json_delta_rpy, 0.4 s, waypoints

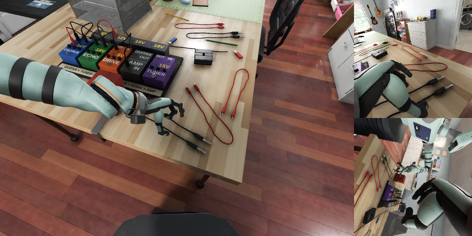R 499 -423 300, 68 44 -59, -46 88 13, 12, tips 14 22 90, 15 56 92, 6 36 63. L 425 -5 75, -33 -46 -83, -81 59 0, 41, tips 13 -2 98, 13 -76 99, 5 -36 62. Base. Head -1 44. Camera 192 -4 473, 54 -2 -84, -2 -100 0

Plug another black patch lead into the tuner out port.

{"right": {"position": {"x": -0.1, "y": 0.1, "z": 0.1}, "rotation": {"roll": 0.1, "pitch": 0.0, "yaw": 0.0}, "grip": 0.16, "thumb": {"thumb_x": -0.1, "thumb_y": -0.1, "thumb_z": 0.0}, "index": {"index_x": 0.0, "index_y": -0.1, "index_z": 0.0}, "middle": {"middle_x": 0.0, "middle_y": 0.0, "middle_z": -0.3}}, "left": {"position": {"x": 0.5, "y": -0.9, "z": -10.2}, "rotation": {"roll": 0.0, "pitch": 0.0, "yaw": 0.1}, "thumb": {"thumb_x": -0.1, "thumb_y": 0.1, "thumb_z": 0.0}, "index": {"index_x": -0.2, "index_y": 0.4, "index_z": -0.1}, "middle": {"middle_x": 0.0, "middle_y": 0.0, "middle_z": -0.1}}, "base": {"forward": 0.0, "left": -0.1, "turn_left": 0.0}}
